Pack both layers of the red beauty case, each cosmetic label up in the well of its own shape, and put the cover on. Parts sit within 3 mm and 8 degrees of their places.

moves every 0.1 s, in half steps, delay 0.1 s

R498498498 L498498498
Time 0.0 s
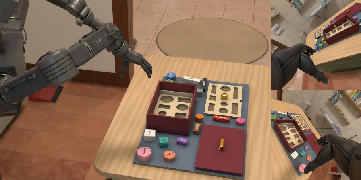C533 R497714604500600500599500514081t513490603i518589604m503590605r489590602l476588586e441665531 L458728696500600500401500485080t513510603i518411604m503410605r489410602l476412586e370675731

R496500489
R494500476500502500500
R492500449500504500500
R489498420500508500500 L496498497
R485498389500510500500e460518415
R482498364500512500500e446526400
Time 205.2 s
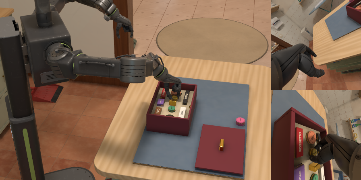C533 R538777659517591463587504549012t513522604i513556605m506538553r492536547l482535543e494705596 L482751758500600500401500487032t513492604i512430606m505463562r491466555l482467550e400711803

Rt501509498i501491497
Rt500503499i500497499
Rt500499500i500501500
Rt500499500i500501500
Rt500498500i500502500
Rt500498500i500502500
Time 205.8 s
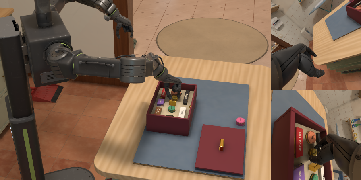C533 R538777659517591463587504549015t512520604i512558605m506538553r492536547l482535543e494705595 L482751758500600500401500487032t513492604i512430606m505463562r491466555l482467550e400711803

Rt500497500i500503500
Rt500498500i500503500m500499503r500500501l500499502
Rm500500505r500499503l500499503
Rm500500505r500498506l501498505
R498498500m500500505l500499503
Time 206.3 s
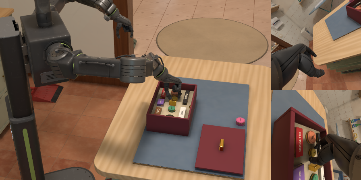C533 R538777659517591463587504549019t512518604i512561605m506537558r492534550l482534546e494705595 L482751758500600500401500487032t513492604i512430606m505463562r491466555l482467550e400711803

R498490500m500499504l500500503
R498478500r500500502l500500501
R498456498m500500502r500500502l500500501
R498436498l500500501e491466496
R498422498r500500502e487462491
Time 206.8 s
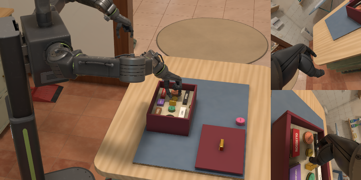C533 R539771659517591463587504549019t512518604i512561605m506536562r492534554l482533548e493702594 L482751758500600500401500487032t513492604i512430606m505463562r491466555l482467550e400711803

R498422500l501499502e489464496
R498444500
hold
hold
hold
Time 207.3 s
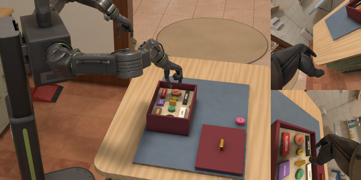C533 R538761659517591463587504549019t512518604i512561605m506537562r492534556l482532550e491697593 L482751758500600500401500487032t513492604i512430606m505463562r491466555l482467550e400711803

hold
B500500501
B499498510
B498496526
B496493544
R496498499 B495491557
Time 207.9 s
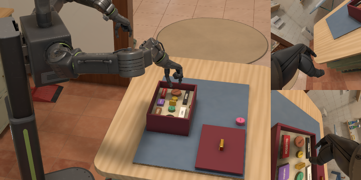C533 R539761663518591464586504552019t512518604i512561605m506537562r492534556l482532550e493697595 L479751760500600500401500484032t513492604i512430606m505463562r491466555l482467550e395711802

B494489564
B494490564
B495491558
B496493546
B497495530
